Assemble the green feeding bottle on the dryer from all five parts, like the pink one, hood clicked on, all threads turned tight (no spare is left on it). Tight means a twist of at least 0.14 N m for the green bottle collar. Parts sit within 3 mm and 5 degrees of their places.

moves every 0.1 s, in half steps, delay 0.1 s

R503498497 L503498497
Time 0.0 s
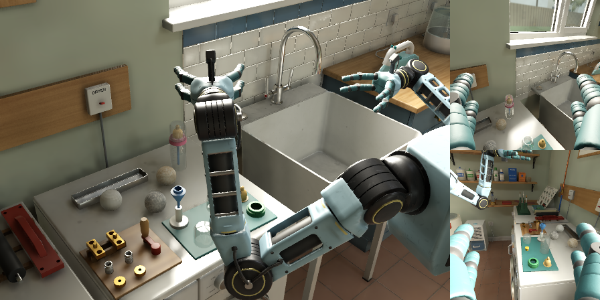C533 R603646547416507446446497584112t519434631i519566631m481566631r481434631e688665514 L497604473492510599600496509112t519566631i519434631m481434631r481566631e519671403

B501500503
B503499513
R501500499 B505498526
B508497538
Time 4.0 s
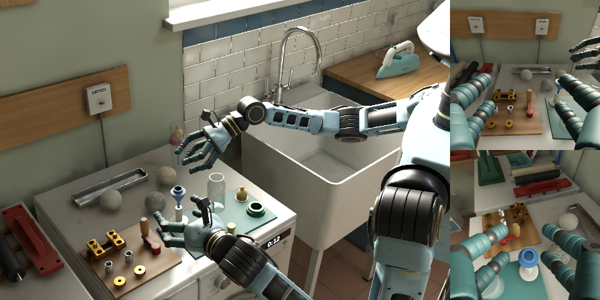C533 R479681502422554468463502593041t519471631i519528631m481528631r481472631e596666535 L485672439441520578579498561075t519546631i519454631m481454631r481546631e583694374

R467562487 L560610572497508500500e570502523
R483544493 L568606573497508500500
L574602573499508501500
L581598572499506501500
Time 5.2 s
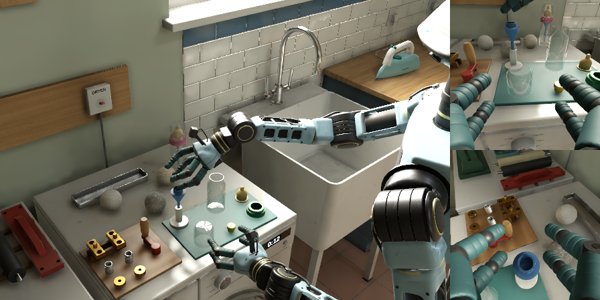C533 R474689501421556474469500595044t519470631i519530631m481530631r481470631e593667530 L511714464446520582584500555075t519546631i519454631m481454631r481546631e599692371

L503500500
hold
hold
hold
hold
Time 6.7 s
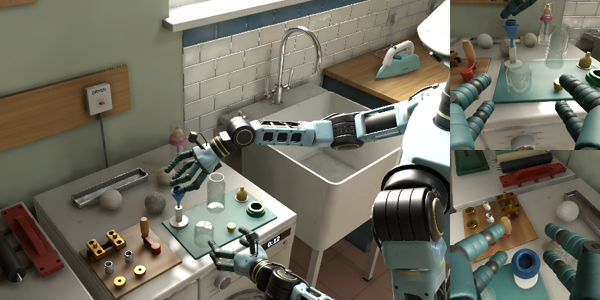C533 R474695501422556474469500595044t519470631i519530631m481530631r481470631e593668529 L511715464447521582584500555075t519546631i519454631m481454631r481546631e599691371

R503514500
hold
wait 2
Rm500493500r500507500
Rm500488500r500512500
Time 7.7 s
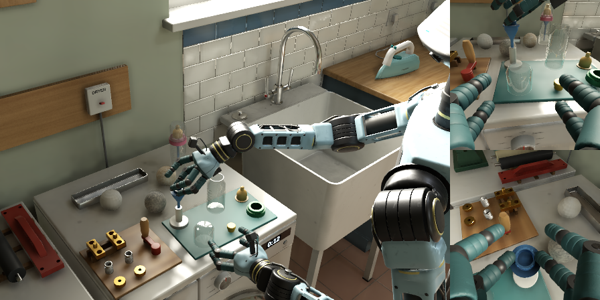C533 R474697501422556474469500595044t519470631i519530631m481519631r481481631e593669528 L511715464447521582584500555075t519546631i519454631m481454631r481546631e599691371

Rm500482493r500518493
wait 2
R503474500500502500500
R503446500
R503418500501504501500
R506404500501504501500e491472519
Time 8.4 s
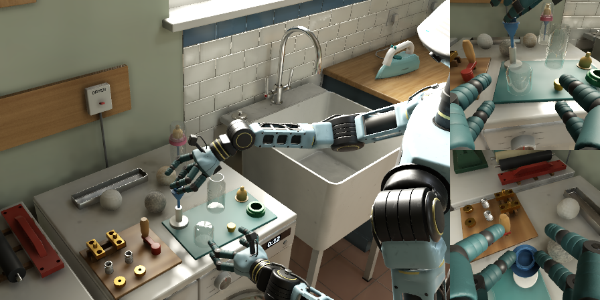C533 R474692501421556475469500595044t519470631i519530631m481519631r481481631e593667529 L511715464447520582584500555075t519546631i519454631m481454631r481546631e599691371

R518400508500506500500e499472528
R534404520500506500500
R562410539500506500500
R584416554500506500500
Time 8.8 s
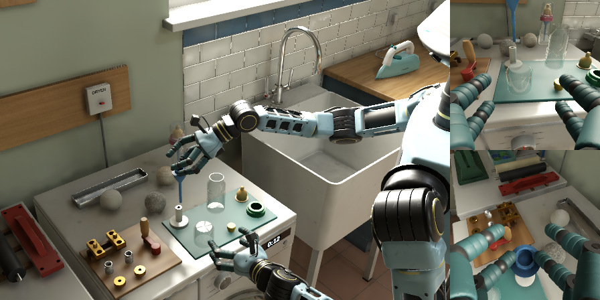C533 R477677503420556478473500596044t519470631i519530631m481519631r481481631e594664535 L511715464447520582584500554075t519546631i519454631m481454631r481546631e599691371

R601430565500506500500
R608448569500506500500
R597472560e581504559
R578492548500502500500e568502546
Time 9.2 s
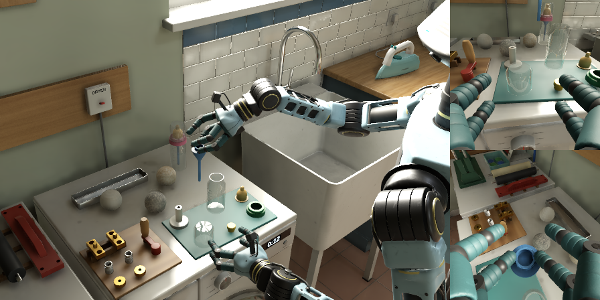C533 R493666514419556481477499597044t519470631i519530631m481519631r481481631e607665546 L511714464447520582584500554075t519546631i519454631m481454631r481546631e599691371

R548502529
hold
hold
hold
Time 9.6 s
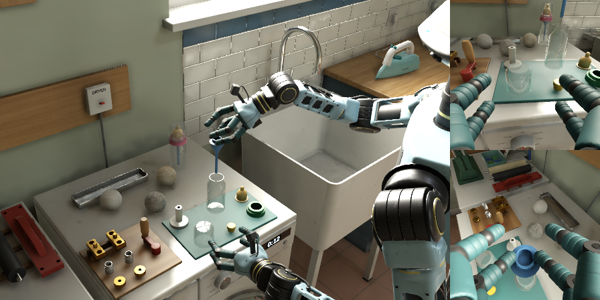C533 R500666519419556481477499597044t519470631i519530631m481519631r481481631e612665549 L511714464447521582584500554075t519546631i519454631m481454631r481546631e599692371

hold
hold
R503508500
R504524502
R503558500
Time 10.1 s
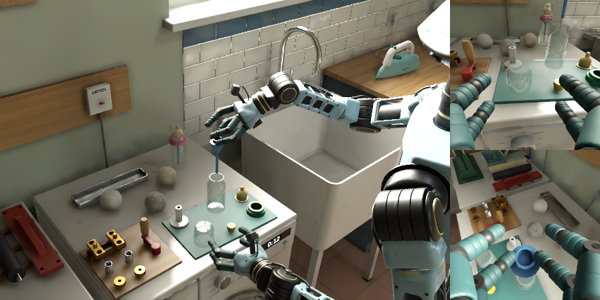C533 R500666519419556481477499597044t519470631i519530631m481519631r481481631e613665549 L511714464447521582584500555075t519546631i519454631m481454631r481546631e599692371

R503590500
R501614499
R503620500500502500500
R504602499
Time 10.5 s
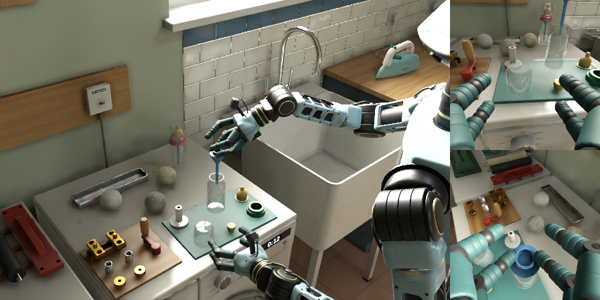C533 R500681519419556481477500597044t519470631i519530631m481518631r481482631e617671547 L511715464447521582584500555075t519546631i519454631m481454631r481546631e599692371

R504578499
R503552497
R501534499e503504497
R501520499
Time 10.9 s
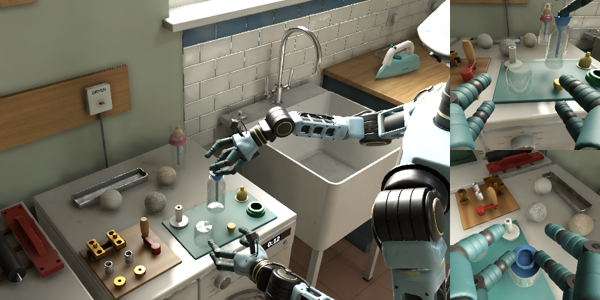C533 R501694519419556482478500597044t519470631i519530631m481519631r481481631e619675545 L511714464447521582584500555075t519546631i519454631m481454631r481546631e599692371

hold
hold
hold
hold
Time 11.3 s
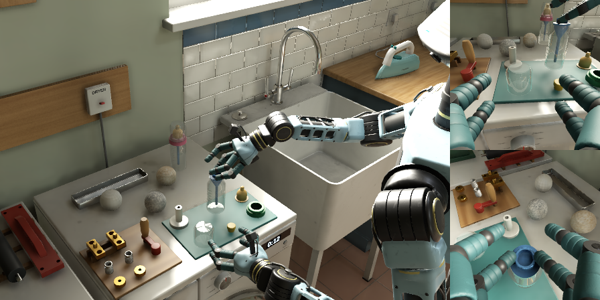C533 R501696519419556482478500597044t519470631i519530631m481519631r481481631e619674545 L511715464447521582584500555075t519546631i519454631m481454631r481546631e599692371

Rm500491497r500509497
Rm500499500r500499500
Rt500498500i500502500m500502500r500498500
Rt500495500i500505500m500505500r500496500
Rt500497500i500503500r500496500
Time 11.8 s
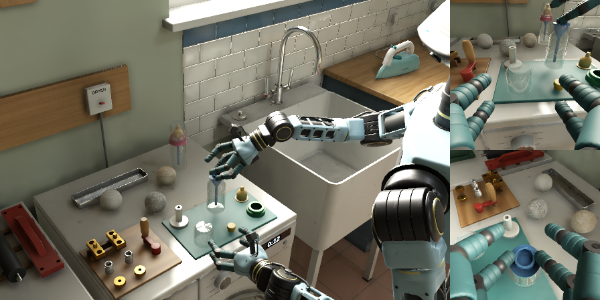C533 R501696519419556482478500598045t519469631i519531631m481520631r481479631e619674545 L511715464447521582584500555075t519546631i519454631m481454631r481546631e599692371

Rt500501500i500501500
Rt500502500m500510500r500490500
hold
hold
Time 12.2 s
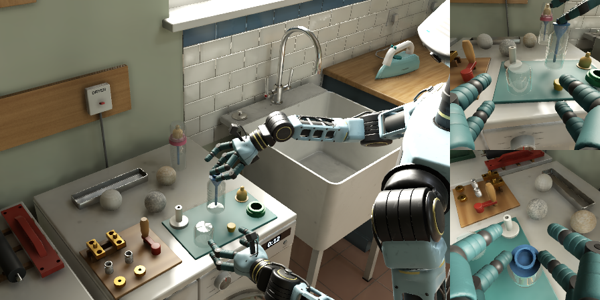C533 R501696519419556482478500597049t519468631i519533631m481527631r481473632e619674545 L511715464447521582584500555075t519546631i519454631m481454631r481546631e599692371

hold
hold
hold
R504488496
R506468489501498499500
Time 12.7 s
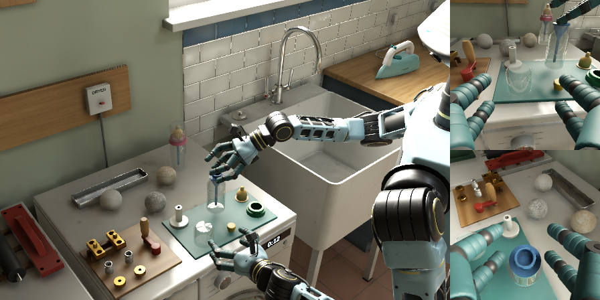C533 R501696519419556482478500597048t519468631i519533631m481532631r481468631e619674545 L511715464447521582584500555075t519546631i519454631m481454631r481546631e599692371

R516448470500498497500
R528436445500496494500 L501498499
R538460425502494493500
R540506418502492493500
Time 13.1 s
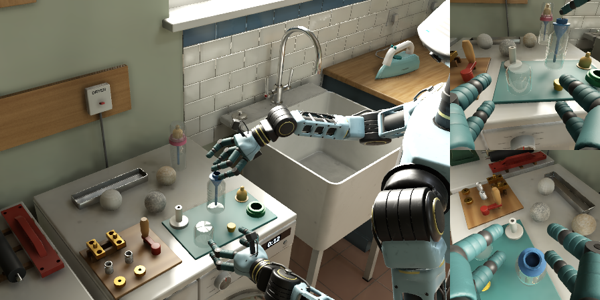C533 R503688514421558481477500597048t519468631i519533631m481532631r481468631e619673545 L511714464447521582584500555075t519546631i519454631m481454631r481546631e599692371

R536558427502492490500
R530596438500492492500
R525610450502494493500e518530475
R522616456502494493500
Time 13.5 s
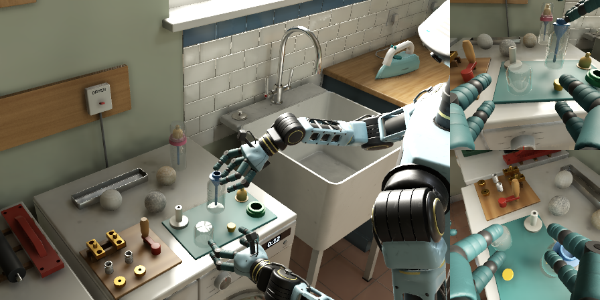C533 R509697502424561478472500596048t519468631i519533631m481532631r481468631e621678541 L511714464447521582584500555075t519546631i519454631m481454631r481546631e599692371

R522606461502494493500
R519588467
R512558478
R509532489
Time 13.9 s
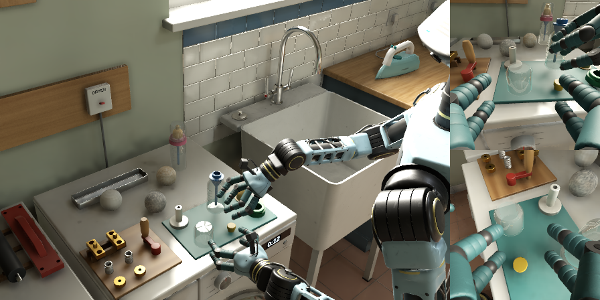C533 R512714496427564477470500595048t519468631i519533631m481532631r481468631e623682538 L511714464447521582584500555075t519546631i519454631m481454631r481546631e599692371

hold
hold
hold
hold
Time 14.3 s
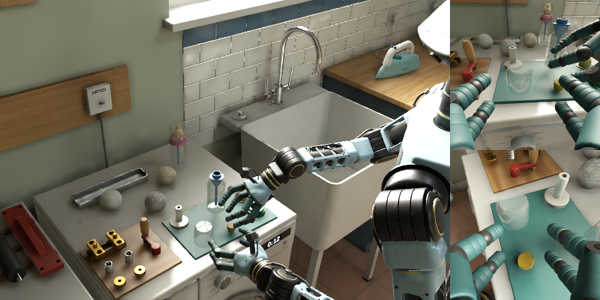C533 R512716495427564477470500595048t519468631i519533631m481532631r481468631e623683537 L511714464447521582584500555075t519546631i519454631m481454631r481546631e599692371

R500516500501498499500t500503500i500495499m500495499r500505499
R497534500t500514497i500478494m500478494r500522494
R499546499t500504500i500494499m500494499r500506499
R499546499t500515496i500478493m500477493r500523493
R501532499t500496501i500507502m500508502r500492502
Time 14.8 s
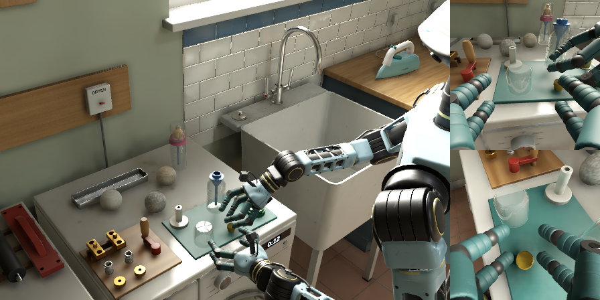C533 R512722495428565476469500595028t519476630i519521629m481520629r481480629e623684536 L511714464447521582584500555075t519546631i519454631m481454631r481546631e599692371

Rt500495501
Rt500492503m500514504r500486504
Ri500507502m500508502r500492502
Rm500503501r500497501
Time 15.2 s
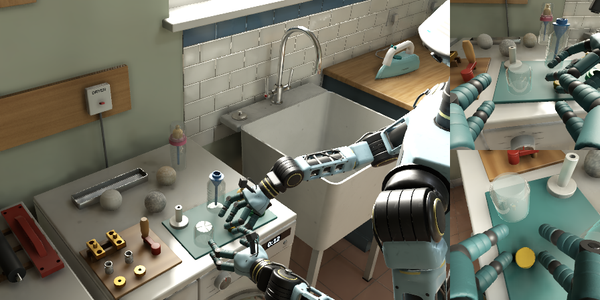C533 R512725495428565476469500595036t519473631i519525630m481527631r481473631e623684535 L511714464447521582584500555075t519546631i519454631m481454631r481546631e599692371

hold
Rm500489501r500512501
Rm500484497r500517497
Rm500483497r500517497
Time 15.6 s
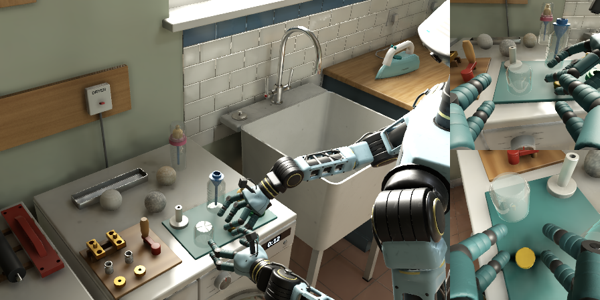C533 R512725495428565476469500595038t519473631i519527631m481521632r481479632e623684535 L511714464447520582584500555075t519546631i519454631m481454631r481546631e599692371

Rm500483495r500517495
Rm500483494r500518493
Rm500482493
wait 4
R501476501
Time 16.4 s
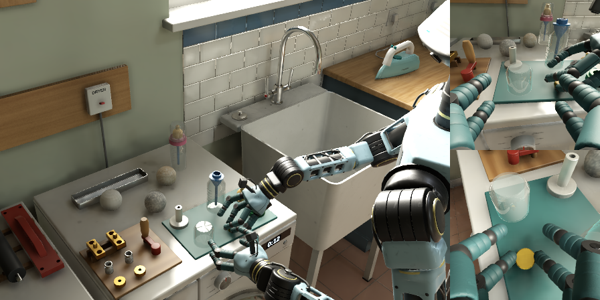C533 R512725495428565476469500595038t519473631i519527631m481517631r481483631e623684535 L511714464447521582584500555075t519546631i519454631m481454631r481546631e599692371

R498448504500502500500e495486515
R493418517e487478525
R487396528500504500500e481470530
R481382539500506500500e476464533
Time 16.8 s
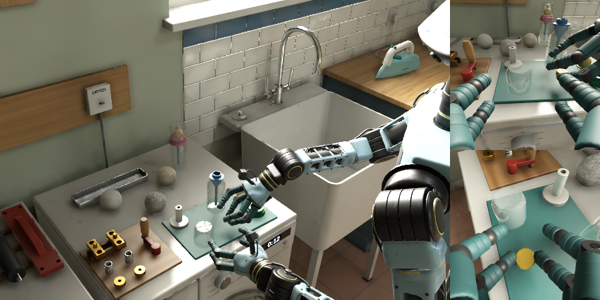C533 R511714497427565477470500595038t519473631i519527631m481517631r481483631e622681538 L511714464447520582584500555075t519546631i519454631m481454631r481546631e599692371

R478374547
R476372551500506500500
R473374554500506500500
R468396564500506500500
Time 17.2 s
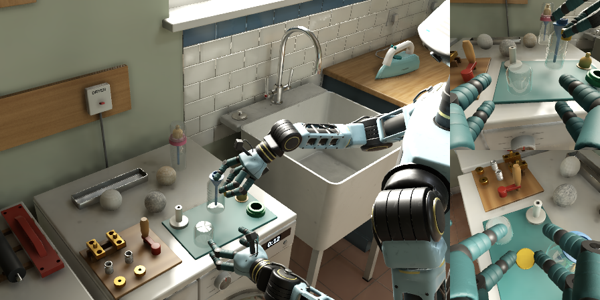C533 R507694506427565480473500596038t519473631i519527631m481517631r481483631e617675543 L511714464447520582584500555075t519546631i519454631m481454631r481546631e599691371

R464430573500506500500
R467476571500506500500
R473508557
R485518535
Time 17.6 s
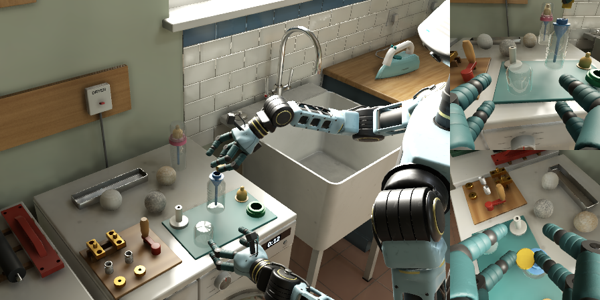C533 R501687517426565482476500597038t519473631i519527631m481517631r481483631e613670545 L511714464447521582584500555075t519546631i519454631m481454631r481546631e599691371

hold
hold
hold
R501500499500502500500
hold
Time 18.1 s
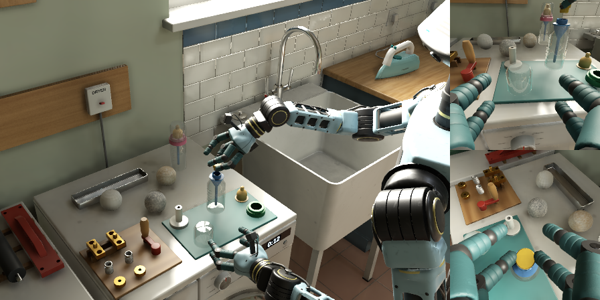C533 R500688519426565482477500597038t519473631i519527631m481517631r481483631e613670545 L511714464447521582584500555075t519546631i519454631m481454631r481546631e599691371

R501500499
hold
R501502499502500496500
R499506496505500485500
R499512496505500482500
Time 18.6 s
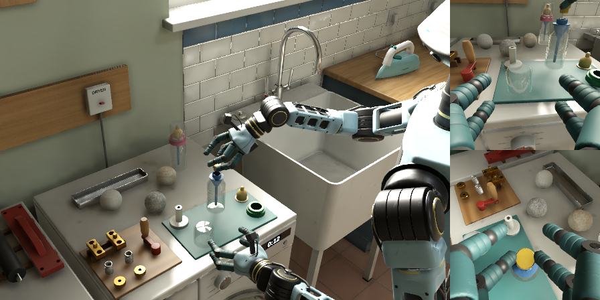C533 R500689519427566483477500597038t519473631i519527631m481517631r481483631e612670545 L511714464447521582584500555075t519546631i519454631m481454631r481546631e599691371

R499516496504500483500
R500520497
R501518499500500497500
R503516500
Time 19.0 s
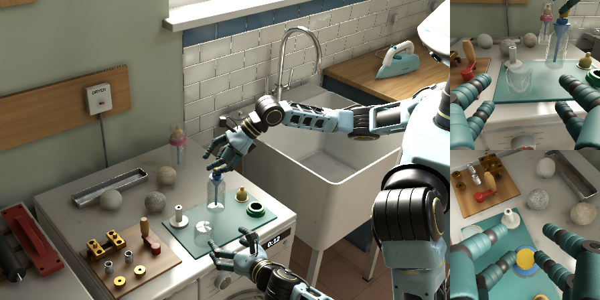C533 R499692518433572484477500597038t519473631i519527631m481517631r481483631e609669544 L511714464447521582584500555075t519546631i519454631m481454631r481546631e599691371

R503514500
hold
hold
hold
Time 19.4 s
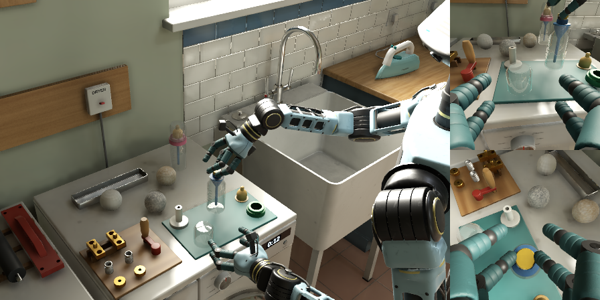C533 R499694518432572484477500597038t519473631i519527631m481517631r481483631e610670544 L511714464447521582584500555075t519546631i519454631m481454631r481546631e599691371

R501500499
hold
hold
Rm500491497r500509497
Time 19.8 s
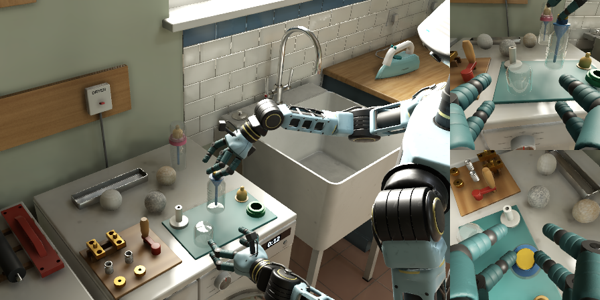C533 R499694518432572484477500597038t519473631i519527631m481517631r481483631e610670544 L511714464447521582584500555075t519546631i519454631m481454631r481546631e599691371

Rm500500501r500499500
Rt500498500i500502500m500502500r500498500
Rt500495500i500505500m500504500r500496500
Rt500496500i500504500m500504499r500496500
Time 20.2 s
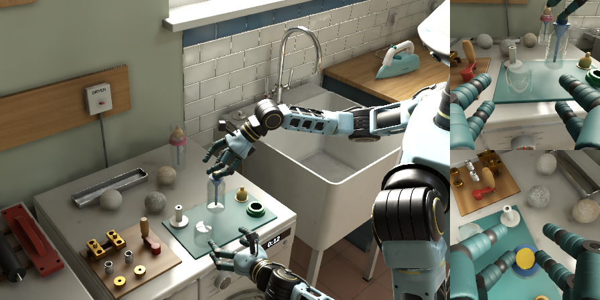C533 R499694518432572484477500597041t519471631i519529631m481520631r481481631e610670544 L511714464447521582584500555075t519546631i519454631m481454631r481546631e599691371

Rt500499500i500501500
Rm500508500r500491500
hold
Rm500506500
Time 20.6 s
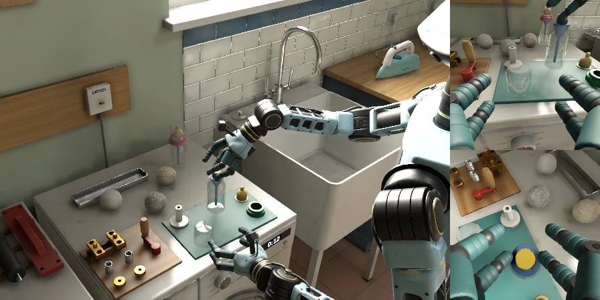C533 R499694518432572484477500597044t519470631i519530631m481526631r481473631e610670544 L511714464447521582584500555075t519546631i519454631m481454631r481546631e599691371

hold
R504488502e500492508
R507468502
R518448511500502503500
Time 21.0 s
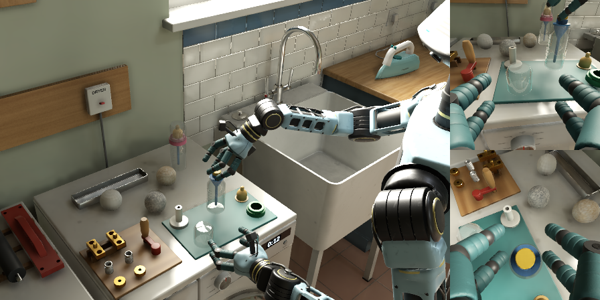C533 R500693519432572484477500597044t519470631i519530631m481529631r481470631e610669545 L511714464447521582584500555075t519546631i519454631m481454631r481546631e599692371

R536430522500508506500
R554454532498512507500
R562504539500514508500
R562556539500514508500
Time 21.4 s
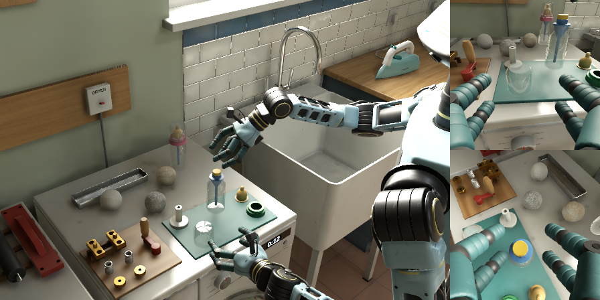C533 R506685523429569488483500598044t519470631i519530631m481529631r481470631e617668549 L511714464447520582584500554075t519546631i519454631m481454631r481546631e599692371

R558590537500514508500
R554602532498512507500e583526503
R549604531498512507500e577522498
R545592526500510506500
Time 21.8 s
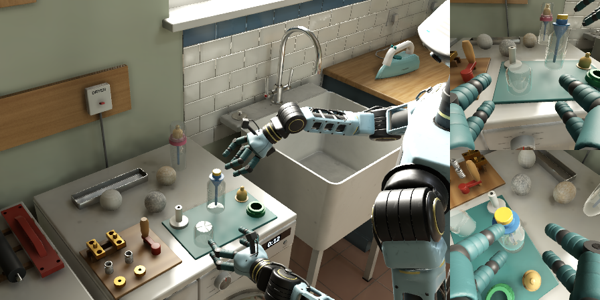C533 R515701529425566492490500599044t519470631i519530631m481529631r481470631e630673550 L511714464447521582584500554075t519546631i519454631m481454631r481546631e599692371

R537574520500510506500
R526550514
R515528508
hold
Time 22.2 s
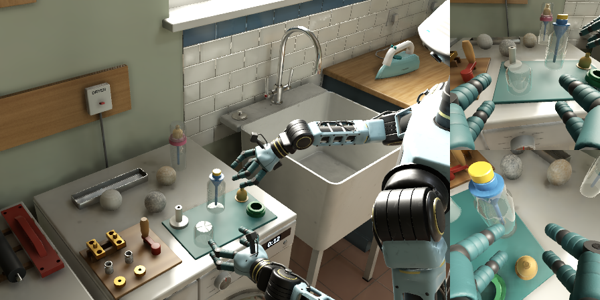C533 R520711532423564495494500600044t519470631i519530631m481529631r481470631e637675549 L511714464447521582584500554075t519546631i519454631m481454631r481546631e599692371

hold
hold
hold
R500516497t500506500i500495500m500495500r500505500
R500532497
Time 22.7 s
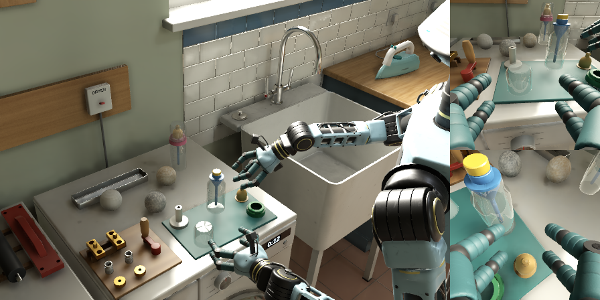C533 R520712533423564495494500600042t519471631i519529631m481529631r481471631e637675548 L511714464447521582584500555075t519546631i519454631m481454631r481546631e599692371

R500544497i500495500r500505500
R501544499t500504499i500495499m500496499r500505499
R504532499t500509497i500487496m500487496r500514496
R503516497t500501500i500499500m500499500r500501500
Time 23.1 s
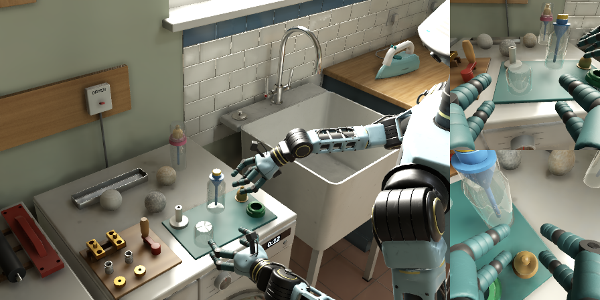C533 R520719532424564495494500600028t519478630i519522630m481522630r481478630e637677546 L511714464447521582584500555075t519546631i519454631m481454631r481546631e599692371

Ri500501501
hold
hold
Rt500499500m500492501r500508500
Rm500485497r500516497
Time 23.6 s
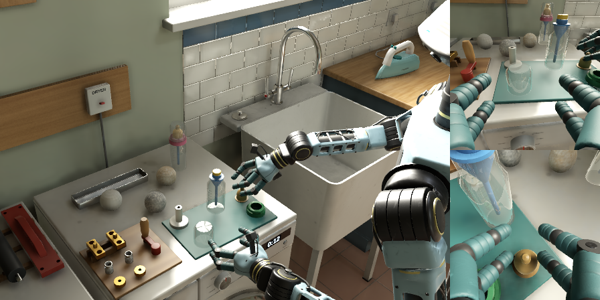C533 R520719532424564495494500600029t519477631i519523631m481523631r481477631e637678546 L511714464447521582584500555075t519546631i519454631m481454631r481546631e599692371

Rm500485497r500516496
Rm500484495r500516495
Rm500485494r500516494
Rm500484494r500517493
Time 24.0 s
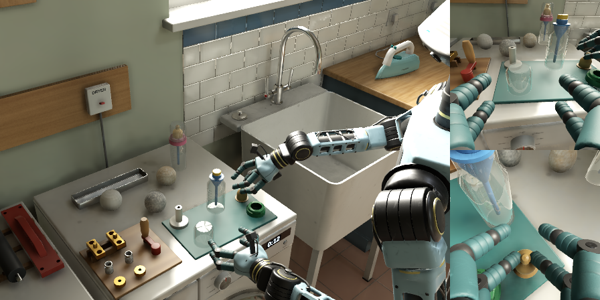C533 R520719532424564495494500600030t519477631i519523631m481512630r481488630e637678546 L511714464447521582584500555075t519546631i519454631m481454631r481546631e599692371

Rm500484493
hold
Rr500515493
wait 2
R500474497
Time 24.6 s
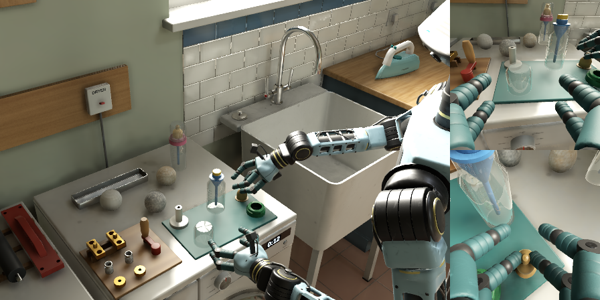C533 R520719532424564495494500600030t519477631i519523631m481511630r481490630e637678546 L511714464447521582584500555075t519546631i519454631m481454631r481546631e599692371

R497446497501498501500
R489412488501496501500e483476520
R480388481500494500500
R473374470500492500500
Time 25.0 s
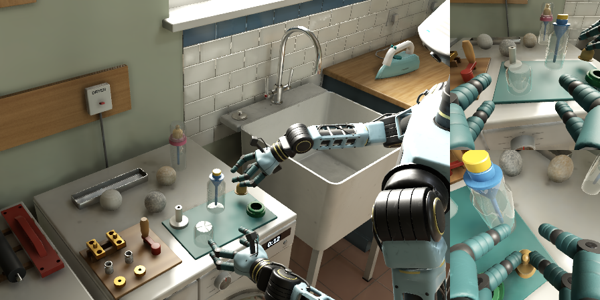C533 R518708531423564495493500600030t519477631i519523631m481511630r481490630e636675549 L511714464447521582584500555075t519546631i519454631m481454631r481546631e599691371

R468366467500492500500
R464366463500492500500
R461374460500492500500
R460412458
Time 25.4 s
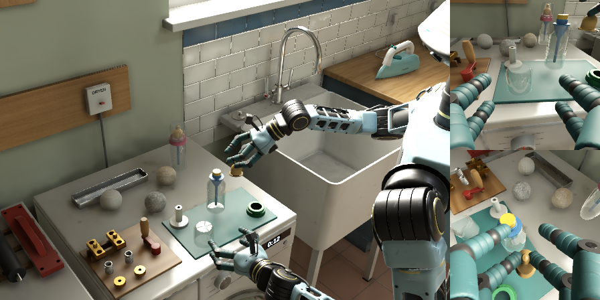C533 R512687526424564491489500599030t519477631i519523631m481511630r481490630e626671550 L511714464447521582584500555075t519546631i519454631m481454631r481546631e599691371

R460452458500494500500
R471482467
Re479496495
hold
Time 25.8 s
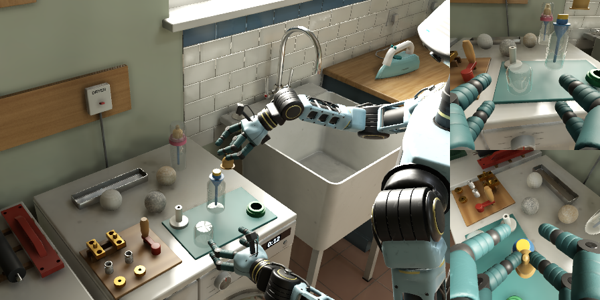C533 R507681520424564489486500599030t519477631i519523631m481511630r481490630e618670548 L511714464447521582584500555075t519546631i519454631m481454631r481546631e599691371

hold
hold
hold
R483500496
